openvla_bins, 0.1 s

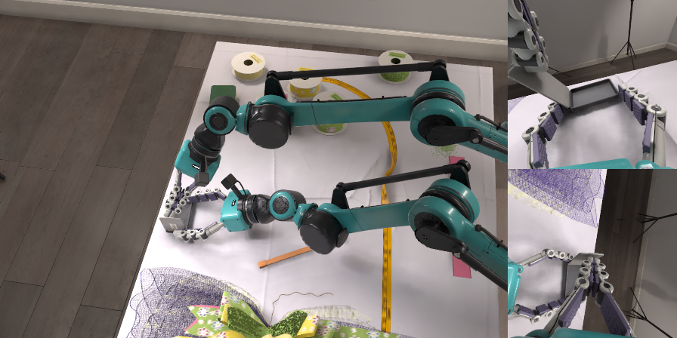R -177 88 1768, -45 77 46, -89 -43 -15, 0. L -154 107 1864, -89 11 45, 24 -72 65, 96. Camera 1448, -2 -68 -73

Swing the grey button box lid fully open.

128 130 128 128 128 128 0 128 128 128 128 128 128 199
